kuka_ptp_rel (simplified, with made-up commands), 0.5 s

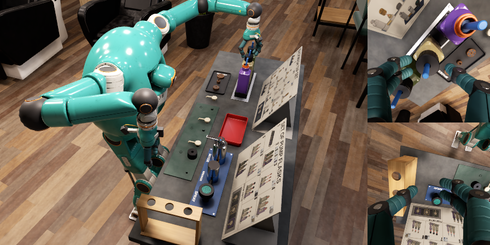R joints 99 121 -78 126 -67 94 102, 269 -434 1092, 0 0 -100, -26 97 0, 36, tips 0 -27 145, 12 26 147, -12 26 147. L joints 63 85 -44 91 -88 95 -119, 460 451 1011, 4 2 -100, -78 -63 -4, 54, tips 0 36 145, 12 -35 147, -12 -35 147. Torso joints 482. Base. Camera 572 -1028 1866, -22 69 -69, 95 31 0

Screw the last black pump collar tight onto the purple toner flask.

R: GRIP(35.9)
L: PTP_REL {A1 8.16, A2 -2.65, A3 1.29, A4 5.90, A5 2.86, A6 8.91, A7 27.55}
L: GRIP(54.3)
